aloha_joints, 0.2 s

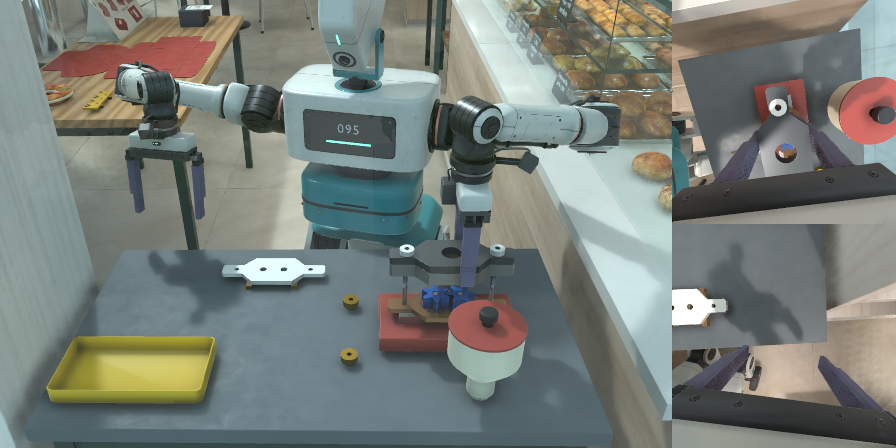R joints 146 80 -121 127 -73 98 -138, 344 -340 94, 14 1 -99, 8 -100 0, 128. L joints 121 52 -98 94 -70 105 -32, 452 295 146, 0 1 -100, 96 26 0, 80. Torso joints 193. Base. Camera 1384 386 788, -81 -27 -52, -31 95 -3
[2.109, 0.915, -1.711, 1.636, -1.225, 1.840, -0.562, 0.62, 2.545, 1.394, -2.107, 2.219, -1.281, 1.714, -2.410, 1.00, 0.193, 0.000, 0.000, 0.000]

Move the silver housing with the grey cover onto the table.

[2.119, 0.910, -1.702, 1.624, -1.216, 1.853, -0.563, 0.52, 2.546, 1.398, -2.107, 2.221, -1.282, 1.715, -2.410, 1.00, 0.193, 0.000, 0.000, 0.000]
